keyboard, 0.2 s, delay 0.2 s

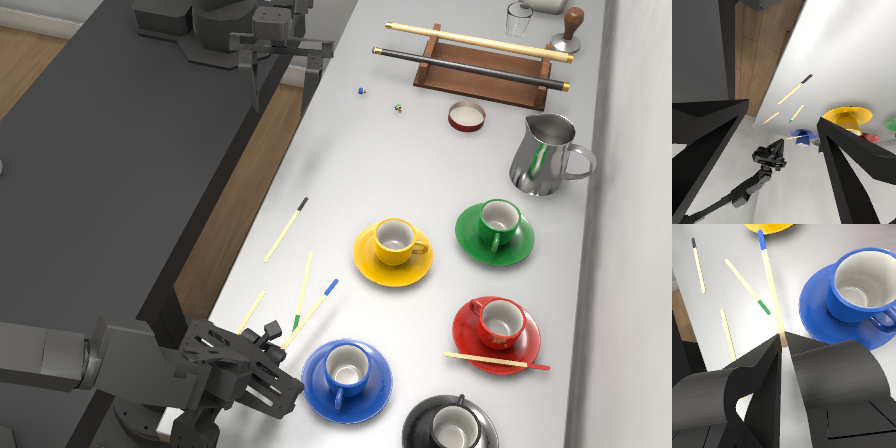R -74 774 380, 34 79 51, 82 1 -57, 5. L -83 697 752, -7 81 -59, 99 0 -12, 66. Camera 835, 0 80 60, 100 0 0

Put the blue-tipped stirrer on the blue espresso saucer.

R> d2 f4 s10 e5 x5 L> r1 w3
